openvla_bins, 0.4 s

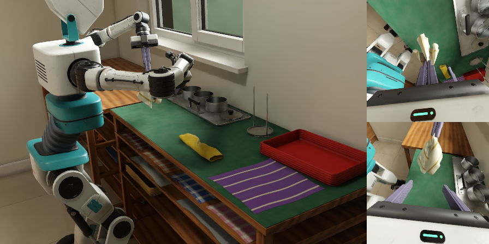R -79 -127 1874, -32 43 85, 87 -22 44, 102. L -169 -248 1996, 14 98 -11, 99 -13 11, 2. Base. Camera 702, -5 -93 -35

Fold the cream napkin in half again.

128 125 129 132 127 130 188 130 125 126 147 165 143 9 128 128 128
